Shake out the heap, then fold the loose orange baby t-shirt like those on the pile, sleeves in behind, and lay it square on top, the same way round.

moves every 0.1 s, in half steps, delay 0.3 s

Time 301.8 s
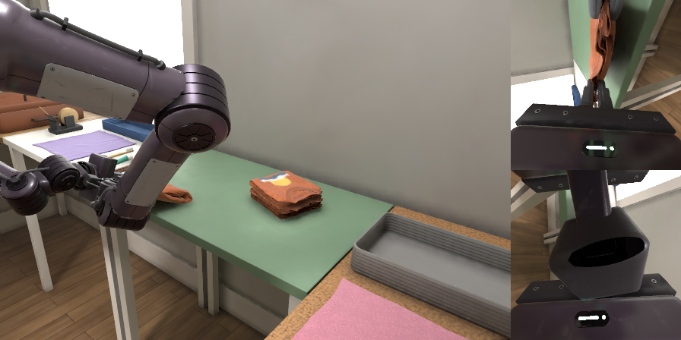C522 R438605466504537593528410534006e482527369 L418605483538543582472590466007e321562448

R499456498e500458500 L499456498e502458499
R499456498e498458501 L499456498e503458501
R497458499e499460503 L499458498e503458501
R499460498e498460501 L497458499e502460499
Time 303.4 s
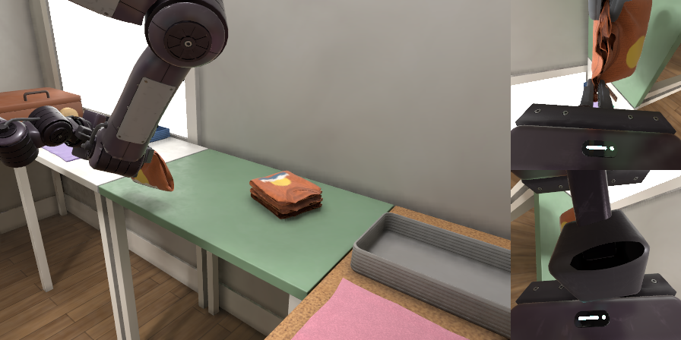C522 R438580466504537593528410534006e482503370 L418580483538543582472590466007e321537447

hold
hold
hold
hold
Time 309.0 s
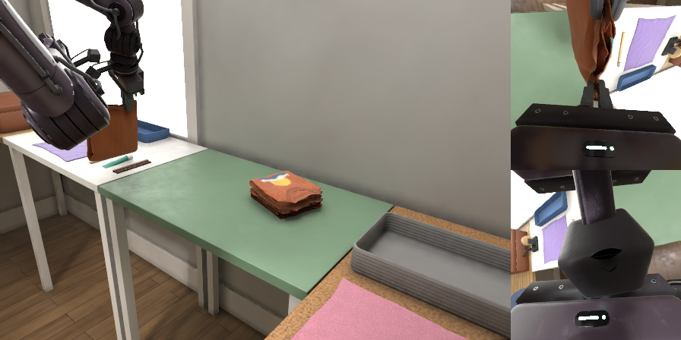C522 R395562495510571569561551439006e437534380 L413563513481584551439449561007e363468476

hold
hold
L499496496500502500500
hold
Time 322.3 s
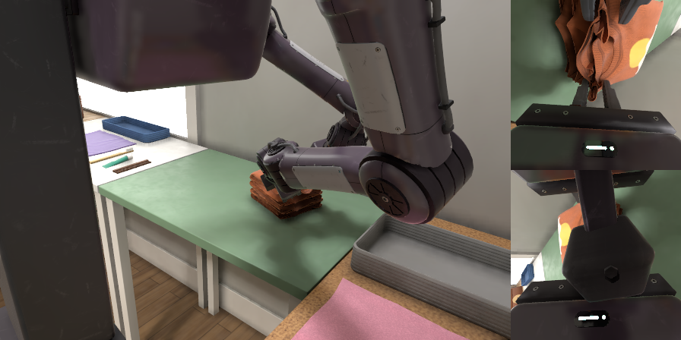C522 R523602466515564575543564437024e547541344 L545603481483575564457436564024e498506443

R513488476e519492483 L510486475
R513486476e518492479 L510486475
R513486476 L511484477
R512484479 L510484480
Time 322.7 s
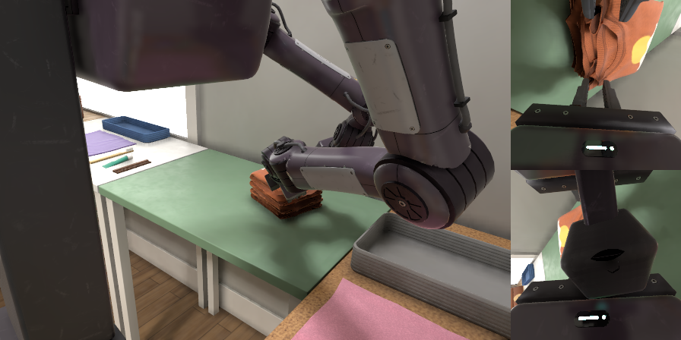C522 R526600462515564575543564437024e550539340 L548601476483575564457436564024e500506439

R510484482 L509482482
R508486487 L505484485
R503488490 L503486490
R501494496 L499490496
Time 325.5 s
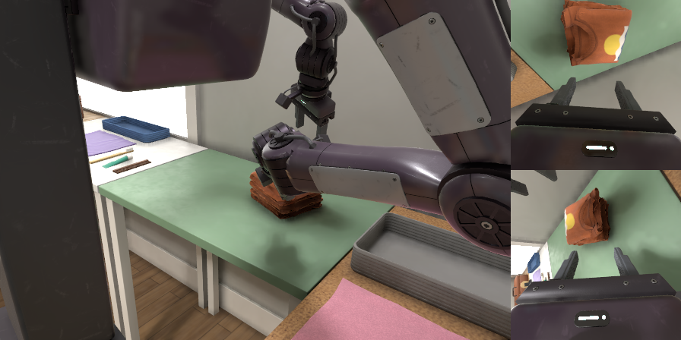C522 R518587439512564576545565439065e557535322 L535568477511589544445469577071e468470481

R492496494 L436482499488500485500
R494496496500498500500 L440488498489500487500
L450492496490502489500
L471494497
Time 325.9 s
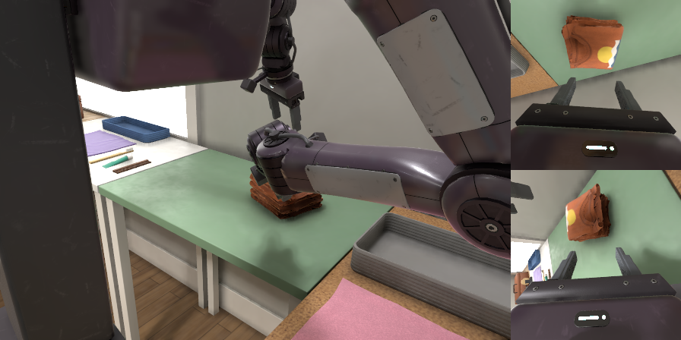C522 R516585437511564576546565439069e557535321 L520562478524591533443485581071e442469488

L491498499497500499500
hold
hold
L501498496
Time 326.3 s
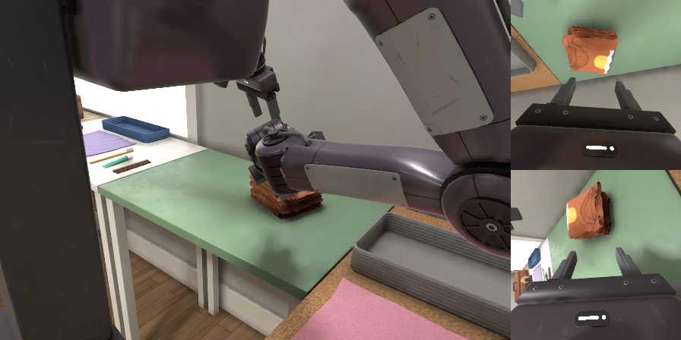C522 R515585437510564576547565440069e558535321 L511560478530591528443494582071e428470487

hold
hold
R496498495
hold
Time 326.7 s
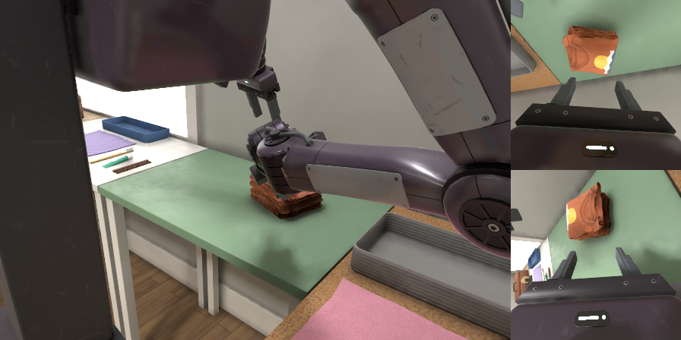C522 R516585437510564576546565440069e558535321 L512561478530591527443494582071e428470487

hold
hold
hold
R499500498
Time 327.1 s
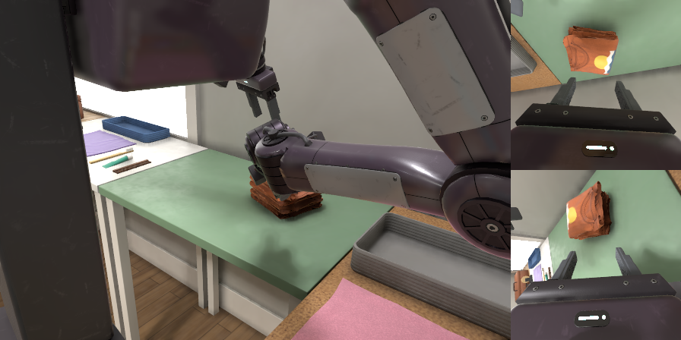C522 R515585436510564576546565440069e557535321 L512561478530591528443494582071e428470487

hold
hold
hold
hold
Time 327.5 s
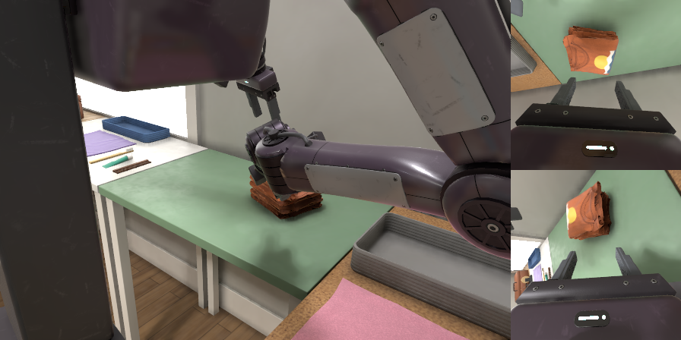C522 R515585436510564576547565440069e557535321 L512561478530591528443494582071e428470487

hold
hold
hold
hold
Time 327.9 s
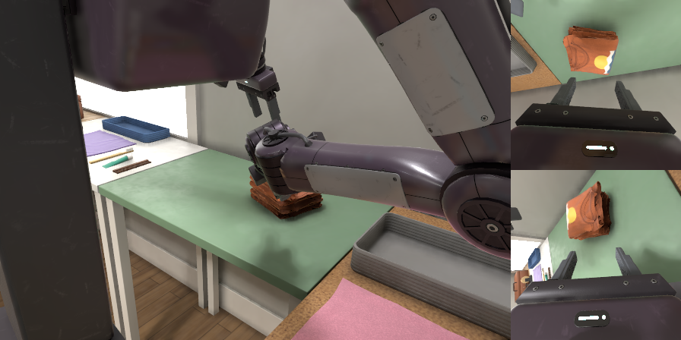C522 R515585436510564576546565440069e557535321 L512561478530591528443494582071e428470487

done
